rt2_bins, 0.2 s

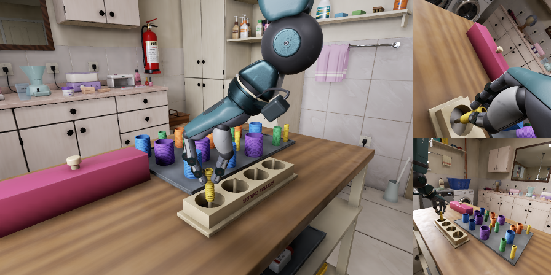R 425 166 85, 6 -7 -100, 87 50 2, 6, tips 16 35 124, 24 53 125, 6 59 126. Camera 138 417 274, 72 -62 -30, -66 -75 -2

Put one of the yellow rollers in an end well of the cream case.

0 128 128 116 128 128 128 255 128 128 128 128 128 128 128 128 128
